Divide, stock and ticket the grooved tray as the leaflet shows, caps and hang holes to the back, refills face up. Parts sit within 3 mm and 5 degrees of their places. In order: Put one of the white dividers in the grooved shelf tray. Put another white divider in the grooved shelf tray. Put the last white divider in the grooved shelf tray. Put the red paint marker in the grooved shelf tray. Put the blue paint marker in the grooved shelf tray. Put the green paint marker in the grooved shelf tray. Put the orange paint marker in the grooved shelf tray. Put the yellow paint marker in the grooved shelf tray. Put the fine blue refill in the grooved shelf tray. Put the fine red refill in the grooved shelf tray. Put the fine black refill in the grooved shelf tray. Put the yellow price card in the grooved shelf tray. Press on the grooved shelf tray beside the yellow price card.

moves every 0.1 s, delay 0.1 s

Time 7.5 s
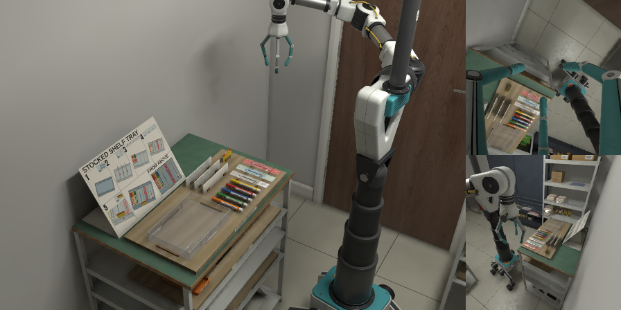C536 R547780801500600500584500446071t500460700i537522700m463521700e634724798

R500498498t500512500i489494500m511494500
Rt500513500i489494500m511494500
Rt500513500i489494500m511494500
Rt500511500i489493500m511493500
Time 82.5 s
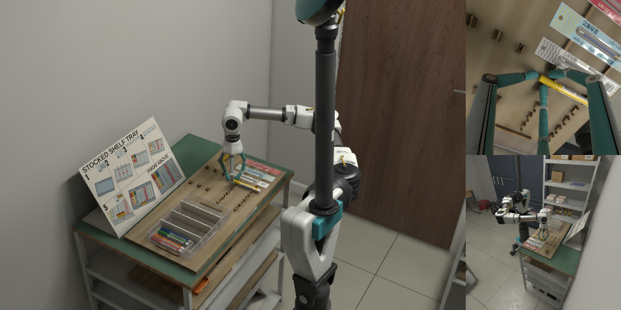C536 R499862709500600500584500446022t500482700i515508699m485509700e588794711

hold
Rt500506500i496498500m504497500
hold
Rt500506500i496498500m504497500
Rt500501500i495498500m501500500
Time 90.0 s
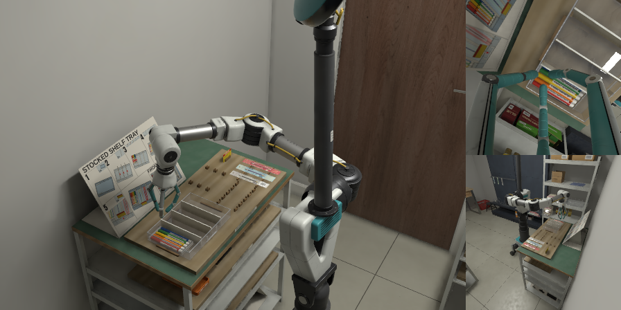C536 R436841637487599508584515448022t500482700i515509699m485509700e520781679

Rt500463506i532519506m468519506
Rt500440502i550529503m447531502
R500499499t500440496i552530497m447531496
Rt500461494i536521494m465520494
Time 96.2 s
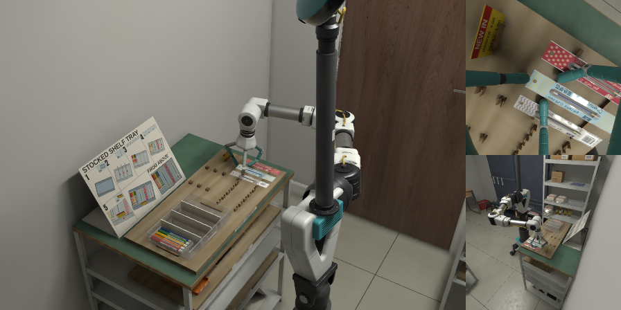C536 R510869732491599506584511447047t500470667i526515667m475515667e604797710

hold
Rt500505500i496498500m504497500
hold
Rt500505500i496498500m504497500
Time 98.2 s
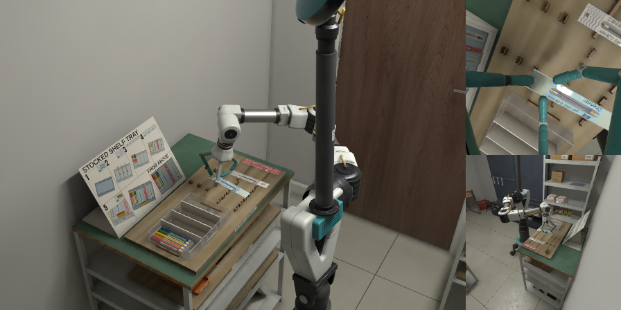C536 R475852687478596515581527448034t500477668i521511668m479511668e576790710

R453485435503500506500i498501500
R454485435503500506500
R454486435504500506500
R454486435504500506500m502500499
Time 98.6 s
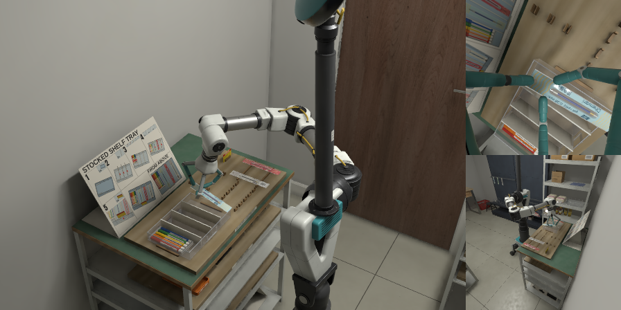C536 R461848668472594518579534449034t500477668i520512668m479512668e555788704

R454486436504500506500i498499499
R459489443503500505500e449489470
R468494454502500504500
R479499469501500503500
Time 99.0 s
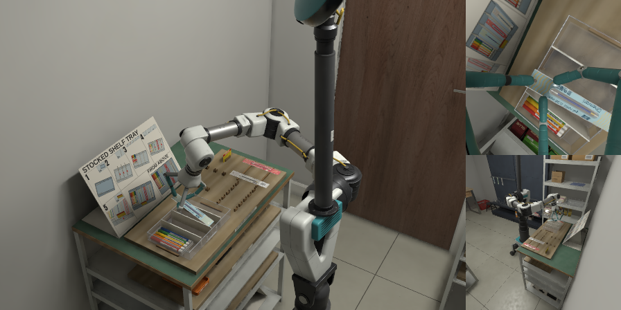C536 R446844649467592522577540451034t500477668i520512668m479512667e535784693

R489503483i498499499m502500500
R496505494
Rm503500500
Ri498499499
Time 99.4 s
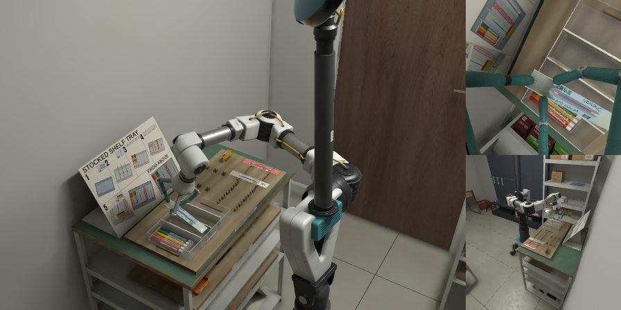C536 R443845645465591522577541451034t500477668i520512668m480512668e532784691

hold
Rm502500499
hold
R500503498501500501500
R499511499501500502500
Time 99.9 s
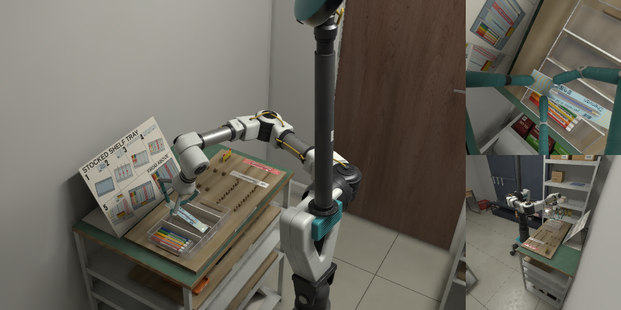C536 R443845645465591522577541451034t500477668i520511668m480512668e532785691

R498519499500500503500
R499525500i497500499m502500499
R499525499
R500520499i497500498m502499498
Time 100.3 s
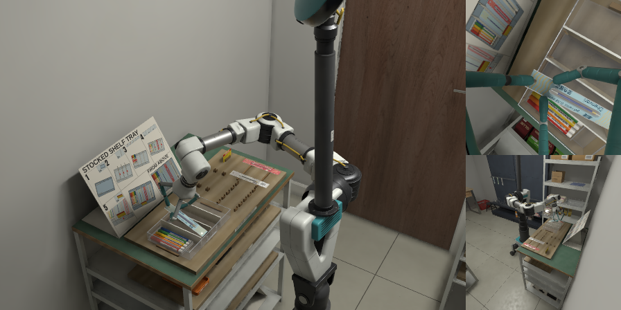C536 R442852645463590522575543451034t500477668i520511668m480512668e533789691

R500512498
R500506498
hold
Rm503500499
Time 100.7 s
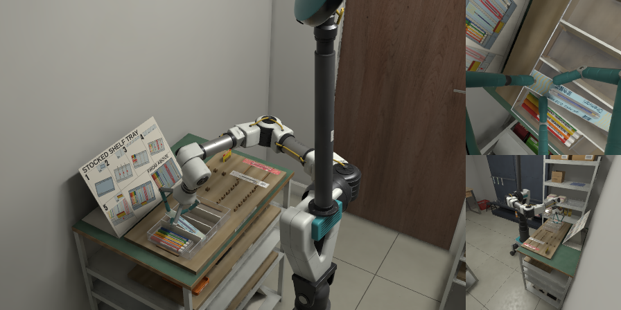C536 R442857645463590522575543451033t500477668i520511667m480511667e533791691

hold
Ri497500500
Rt500494500i503503500m498503500
Rt500493500i505504500m495504500
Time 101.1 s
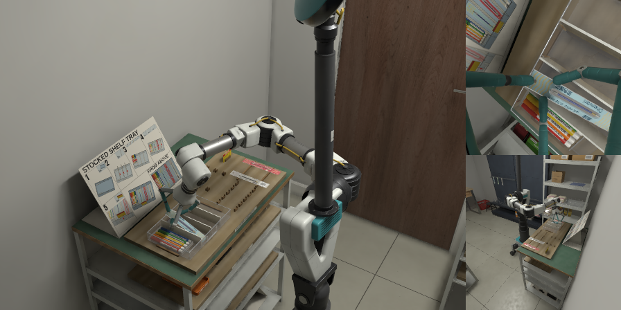C536 R442857645463590522575543451035t500476668i520512667m480512667e533791691

Ri506504500m494504500
Ri504502500m496502500
Ri502500500m498500500
hold
hold
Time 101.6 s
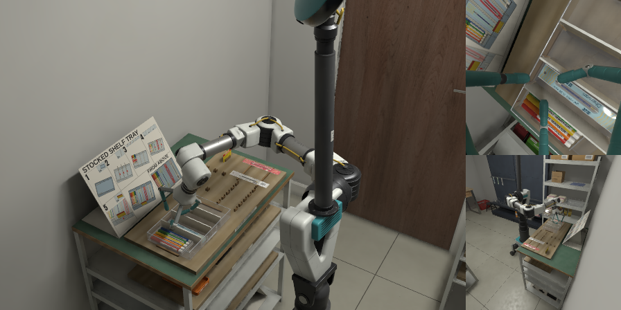C536 R442857645463590522575543451048t500470668i527515667m474515667e533791691

hold
R501493500t500501499i499500500m501499500
R504489503t500502499i498499500m502499500
R513488515500500498500t500502500
R523493529499500497500t500501500
R533498545498500496500t500501500i498499500m502499500
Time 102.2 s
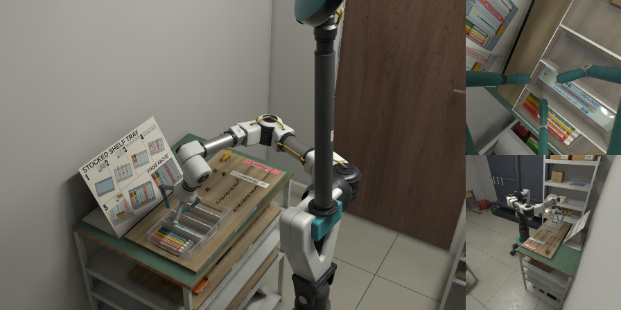C536 R445854648464590522576543451044t500472667i525514667m475514667e537790695

R540501555497500495500i499500500m501500500
R544503560497500495500t500502500i499499500m502499500
R545503561497500494500t500501500
R546504561497499494500t500501500i498499500m502499500e563503521
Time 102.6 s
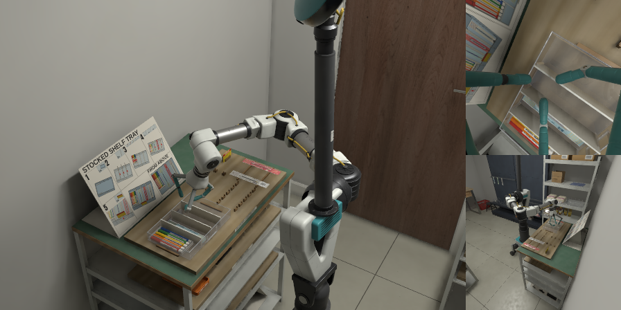C536 R458855667468593519578537449041t500474667i523514667m477514667e557791705

R546504560497500494500t500500501i499500501m500500501e562502517
R545504561497500494500e560502513
R545504561497500494500m499500500e557503509
R545504561497500494500e555503506
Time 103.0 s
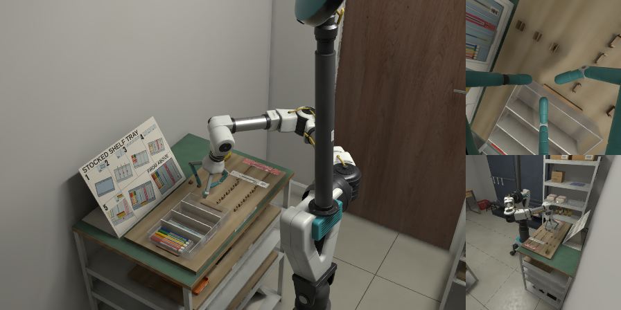C536 R477857691476596515581529448040t500474668i523513668m477513668e578792710

R545503561497500494500e550503503
R545503561497500494500e547502501
R545503561497500495500
R546504561498500495500
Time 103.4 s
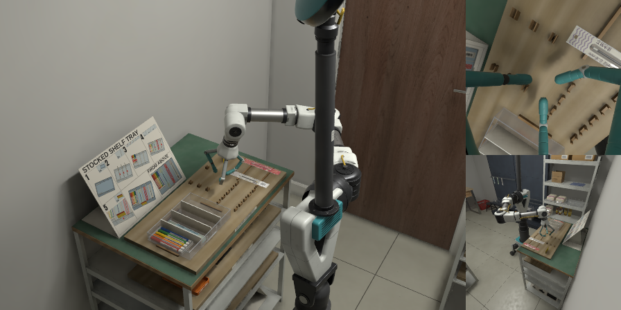C536 R493859713482598511583521448040t500474668i523513668m477513667e595793711

R546503561498500494500
R544503560498500494500
R541504556498500495500
R534506545498500496500
